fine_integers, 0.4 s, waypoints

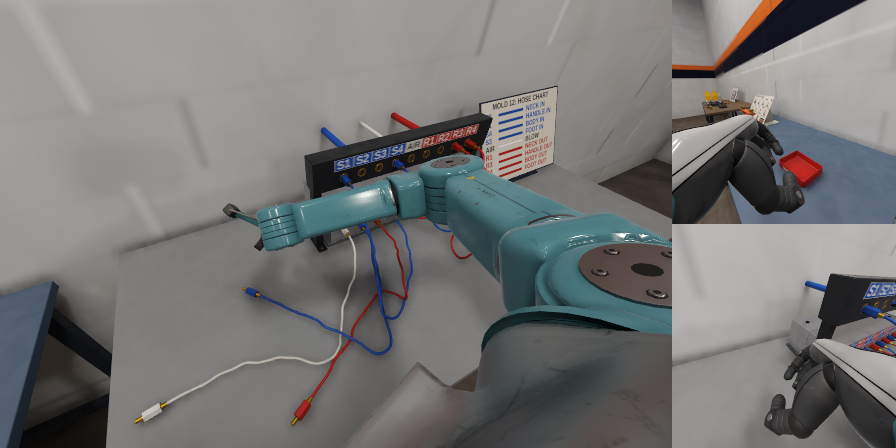R 569 -252 975, 48 28 -83, 42 -91 -6, 14, tips 17 26 107, 18 68 107, 6 43 74. L 394 475 1063, 67 -21 -71, -52 -81 -25, 17, tips 17 -25 106, 17 -70 107, 6 -44 74. Base. Head -42 42. Camera 106 -56 1450, 55 -50 -67, -67 -74 0
56923,-25162,97509,-27856,-5916,-8209,1430,1701,2622,10651,1755,6769,10741,636,4335,7400,39417,47487,106304,-27189,9519,-11918,1679,1712,-2476,10618,1695,-6959,10733,626,-4351,7409,0,0,0,-7307,7344

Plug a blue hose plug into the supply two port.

53598,-18487,87466,-29515,-6504,-7629,1455,1704,2600,10661,1755,6783,10748,638,4336,7412,39407,47488,106315,-27186,9524,-11932,1664,1704,-2496,10617,1676,-6984,10775,628,-4349,7364,0,0,0,-7282,7344
